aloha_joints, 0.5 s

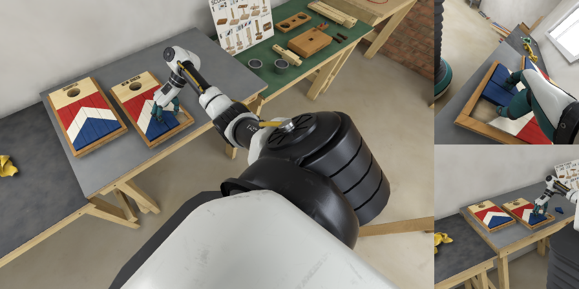R joints 34 23 65 66 -97 -83, 512 -286 42, 2 15 -99, 17 97 15, 49, tips 16 15 125, 24 79 126, 7 79 125, -10 43 56, -22 42 51. Torso joints 422. Base. Head -48 60. Camera 39 -54 667, 33 -37 -87, -74 -67 0
[0.593, 0.405, 1.134, 1.144, -1.697, -1.443, 0.51, 0.016, 0.015, 0.125, 0.024, 0.079, 0.126, 0.007, 0.079, 0.125, -0.010, 0.043, 0.056, -0.022, 0.042, 0.051, 0.422, 0.000, 0.000, 0.000, -0.838, 1.048]

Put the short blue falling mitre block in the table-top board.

[0.569, 0.407, 1.282, 1.037, -1.740, -1.313, 0.57, 0.015, 0.012, 0.124, 0.024, 0.081, 0.125, 0.007, 0.081, 0.125, -0.010, 0.040, 0.065, -0.021, 0.040, 0.057, 0.422, 0.000, 0.000, 0.000, -0.837, 1.048]
